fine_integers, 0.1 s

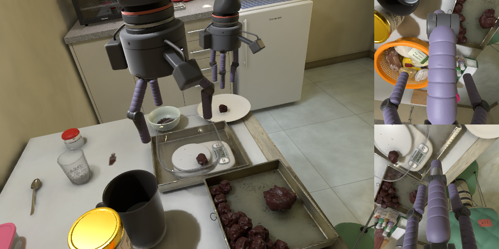R 596 158 990, 8 4 -100, 41 -91 -1, 41. L 506 476 1084, 0 0 -100, 0 -100 0, 102. Camera 262 722 1312, 54 -62 -57, -81 -57 -14
59621,15764,98957,-30422,-6546,-1306,4125,50631,47628,108359,31403,14,-30,10200

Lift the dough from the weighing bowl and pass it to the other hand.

58861,22154,95387,-29753,-8409,-1828,4126,50630,47622,108362,31406,6,-20,10200
